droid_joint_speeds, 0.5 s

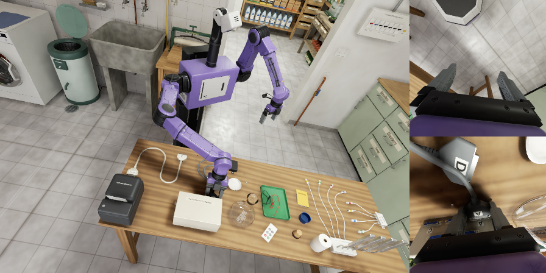R joints 98 37 67 74 -75 -82 100, 659 -285 869, 27 -21 -94, 59 80 0, 53. L joints 170 -9 -8 129 29 -51 -5, 391 274 965, 0 0 -100, 0 100 0, 94. Torso joints 705. Base. Camera 980 -683 1790, -54 44 -72, 49 86 16

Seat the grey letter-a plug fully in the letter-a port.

[-0.06, -0.04, 0.06, -0.15, -0.03, 0.01, -0.08, 0.54, -0.02, 0.00, 0.01, -0.02, 0.00, 0.00, 0.01, 0.00, 0.000, 0.000, 0.000, 0.000]
